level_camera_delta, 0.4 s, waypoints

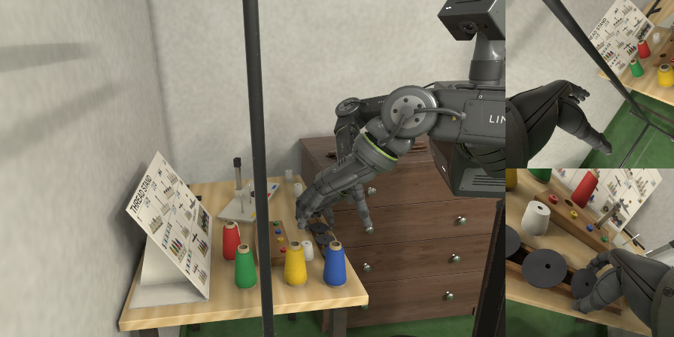R 173 585 1003, 0 100 0, -99 0 16, 59, tips 13 4 105, 20 75 105, 5 75 105, -8 33 55, -18 33 50. L 114 288 514, 0 100 0, 97 0 -24, 81, tips 13 10 103, 18 -89 104, 3 -90 105, -11 -90 102, -24 -88 86. Base. Camera 605, -2 35 94, 100 6 0

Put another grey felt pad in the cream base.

R500500500500500500487t500504500i500494500m500491500r500500500l500500500 L500500500 B500500500
